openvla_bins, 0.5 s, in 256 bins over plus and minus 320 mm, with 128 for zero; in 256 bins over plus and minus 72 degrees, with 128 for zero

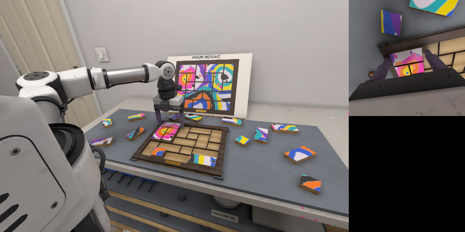R -16 31 685, 9 89 45, 94 8 -34, 91. Base. Camera 389, -9 -88 -47

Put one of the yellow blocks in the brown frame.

108 115 137 130 150 140 111 128 128 128
